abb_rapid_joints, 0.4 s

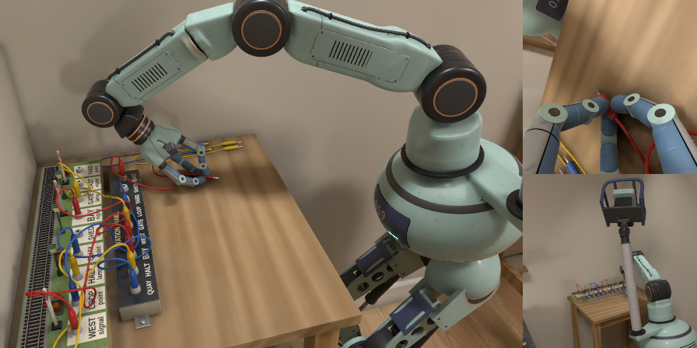R joints 16 55 59 -2 100 -6, 425 -151 18, -69 13 -71, 70 -12 -70, 6, tips 0 -11 145, 10 4 146, -11 5 146. Torso joints 193. Base. Camera 557 744 612, -24 -80 -55, -96 29 0
MoveAbsJ [16.2,55.0,59.3,-1.6,99.9,-6.5], vmax, fine, tool0;
g_MoveTo 6.4;
Set_thumb [0.0,-11.0,145.0];
Set_index [9.9,4.0,146.1];
Set_middle [-10.9,5.0,145.9];
Set_torso [193.4];
Set_base [0.0,0.0,0.0];

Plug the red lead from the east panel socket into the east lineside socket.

MoveAbsJ [16.5,46.6,71.8,-1.0,86.5,-6.4], vmax, fine, tool0;
g_MoveTo 0.0;
Set_thumb [0.0,-3.6,141.0];
Set_index [-3.8,-1.6,138.4];
Set_middle [2.6,-1.3,138.1];
Set_base [-0.1,0.0,0.0];
